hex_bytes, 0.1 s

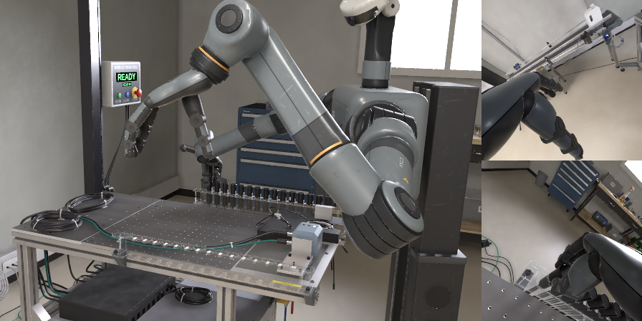R -109 516 1917, -2 100 1, 35 0 94, 17, tips 17 29 123, 25 62 125, 6 63 124, -14 43 56. L -108 156 786, 0 100 0, 100 0 -3, 96, tips 17 13 122, 29 -106 123, 6 -107 125, -18 -107 121. Base. Camera 570, 1 21 98, 100 -3 0

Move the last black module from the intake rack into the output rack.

8008008007FE80081CF6D7E675A83380D85A81A80084081A800800800800800800800800800000800800800800800800800800800800800800800800800
